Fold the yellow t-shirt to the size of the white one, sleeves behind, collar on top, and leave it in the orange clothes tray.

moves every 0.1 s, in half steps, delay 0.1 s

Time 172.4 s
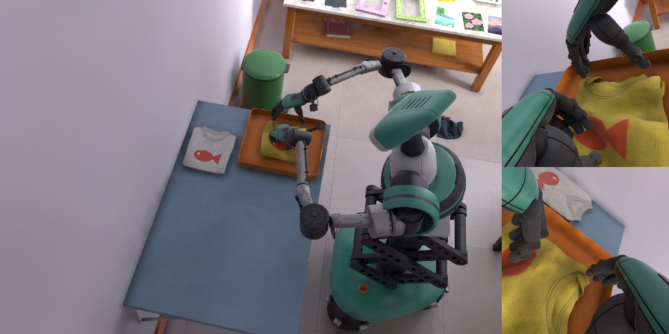C554 R551907607499600494401500516096t515488623i521605624m504606626r488607622l472604602e651861646 L547905575502600508547507412027t515472624i521432625m504430625r488430621l472428609e563863464

R499512502500502500500 L502512501t499506502i500498501m500500501
R499508502502502501500 L500508500
L500502500t500504501
hold
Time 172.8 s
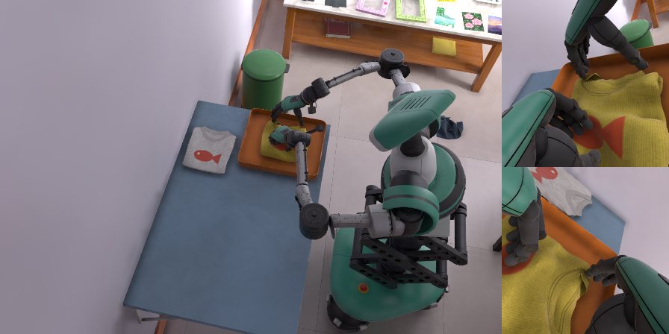C554 R550910607499600495402500518096t515488623i521605624m504606626r488607622l472604602e651862646 L547907575502600508547506412029t515475624i521431625m504430626r488430621l472428609e563864464

R501500498
hold
R501502498 L500502500
R500508500 L500506500
R500514500498500499500 L500510500
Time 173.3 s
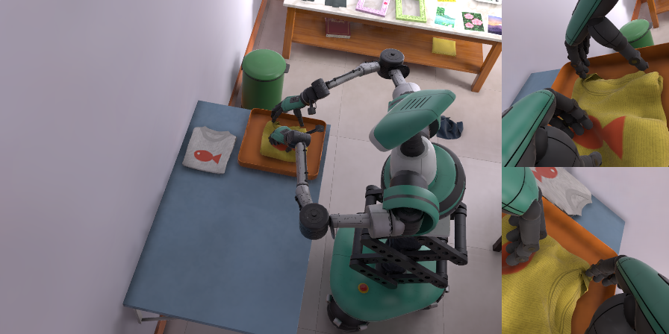C554 R550910607499600495402500519096t515488623i521605624m504606626r488607622l472604602e651862646 L547908575502600508547507412031t515476625i521430626m504430626r488430621l472428609e563864464

R500516500 L501512498
R501514498 L501512498
R501514498499500502500 L501512498
R501512498 L500508500
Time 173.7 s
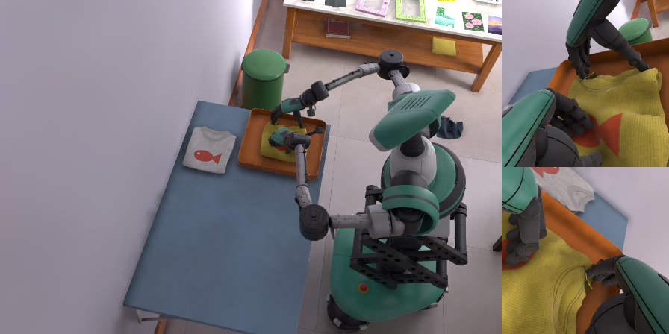C554 R550914607499600495402500519096t515488623i521606624m504606626r488607622l472604602e651863646 L547910575502600509547507412031t515476625i521430626m504430626r488430621l472428609e563865464

R502506501 L500504500
hold
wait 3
R500502500 L500500500
R500504500i501500500 L500504500
